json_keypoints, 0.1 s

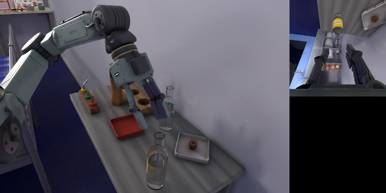R 522 -225 1041, -4 -62 -78, 100 -6 0, 50. Base. Camera 240 -468 1321, 62 59 -52, 70 -71 3
{"arm": {"points": [526.9, -150.3, 1134.4, 487.2, -222.9, 1040.7, 557.3, -227.0, 1040.5]}, "base": [0.0, 0.0, 0.000]}

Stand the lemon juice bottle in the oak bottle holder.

{"arm": {"points": [527.0, -152.7, 1128.8, 487.3, -225.4, 1035.2, 557.3, -229.5, 1035.0]}, "base": [0.0, -0.1, 0.000]}
